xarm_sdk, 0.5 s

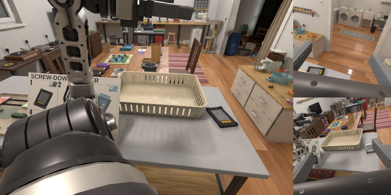R 374 -108 515, 24 96 -15, 97 -25 -5, 110. L 297 369 513, 94 -31 -12, -32 -94 -11, 110. Base. Head 63 33. Camera 81 79 521, 38 74 -55, 89 -46 0
right.set_servo_cartesian([374.4, -108.5, 515.0, -159.4, -81.1, 55.3])
right.set_gripper_position(850)
left.set_servo_cartesian([297.3, 369.4, 512.6, -138.6, -80.7, -59.7])
left.set_gripper_position(850)
base.move(0.0, 0.0, 0.0)
head.move(62.9, 33.3)

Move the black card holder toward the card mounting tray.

right.set_servo_cartesian([374.5, -106.8, 514.8, -159.4, -81.0, 55.3])
left.set_servo_cartesian([296.4, 369.9, 512.6, -138.5, -80.7, -59.8])
base.move(7.9, -0.4, -2.8)
